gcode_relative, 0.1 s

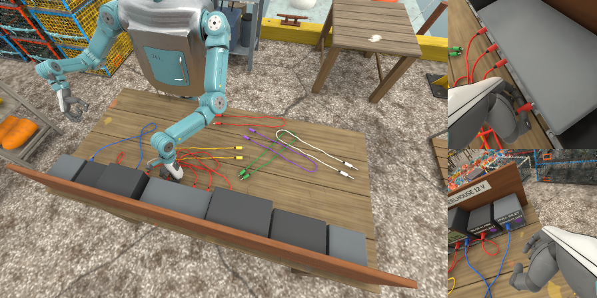R 456 -285 982, -1 83 -56, 74 -37 -56, 15, tips 17 26 107, 17 68 108, 6 43 75. L 615 153 854, 24 -55 -80, -2 -83 56, 1, tips 16 -35 106, 20 -57 108, 7 -45 62. Base. Camera 864 506 1672, -49 -16 -86, -27 96 -3

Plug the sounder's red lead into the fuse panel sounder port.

T1 G91 G1 X0.0 Y0.0 Z0.0 A0.0 B0.0 C0.0 S14.3
T2 G91 G1 X0.0 Y0.0 Z0.0 A0.0 B0.0 C0.0 S0.0
T2 M100 (thumb) 0.1 -2.1 -1.1
T2 M100 (index) 0.4 1.1 -1.3
